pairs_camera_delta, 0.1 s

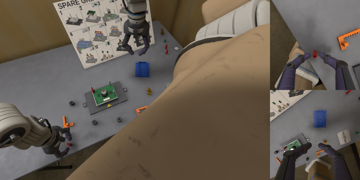R 5 -163 556, 0 50 87, 99 9 -5, 18, tips 0 -18 146, 0 17 146. L -284 229 545, 0 50 86, 0 -86 50, 24, tips 0 21 146, 0 -20 146. Base. Head -54 60. Camera 618, 0 -50 -87

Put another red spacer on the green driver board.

R: grip=-1 index index_x=+0 index_y=+0 index_z=+0 | L: position x=+0 y=+1 z=+2 rotation rx=+0.1 ry=+0.0 rz=+0.0 grip=+1 thumb thumb_x=+0 thumb_y=+0 thumb_z=+0 index index_x=+0 index_y=-1 index_z=+0 | base forward=+0 left=+0 turn_left=+0.0 | head pan=+0.1 tilt=+0.0
